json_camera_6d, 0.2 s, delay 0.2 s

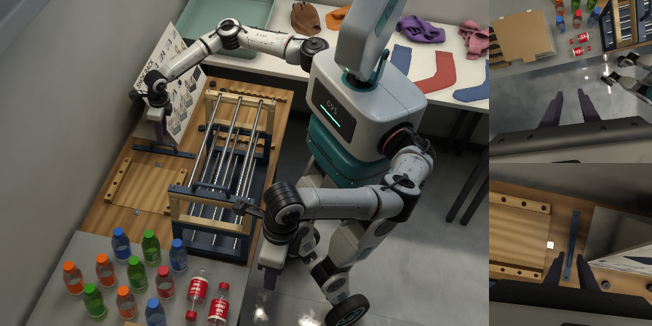R -305 -99 1895, -4 66 75, 17 -73 66, 32. L 60 243 1111, -4 66 75, 28 -71 65, 38. Base. Camera 2174, 4 -66 -75
{"right": {"position": [-0.305, -0.099, 1.895], "rotation": [-0.985, -0.152, 0.084, 0.169, -0.733, 0.659], "gripper": 0.032}, "left": {"position": [0.060, 0.243, 1.111], "rotation": [-0.958, -0.238, 0.159, 0.284, -0.709, 0.645], "gripper": 0.038}, "base": [0.000, 0.000, 0.000]}

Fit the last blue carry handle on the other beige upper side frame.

{"right": {"position": [-0.305, -0.093, 1.902], "rotation": [-0.985, -0.156, 0.077, 0.168, -0.730, 0.662], "gripper": 0.032}, "left": {"position": [0.060, 0.243, 1.111], "rotation": [-0.958, -0.238, 0.160, 0.284, -0.709, 0.645], "gripper": 0.038}, "base": [0.000, 0.000, 0.000]}
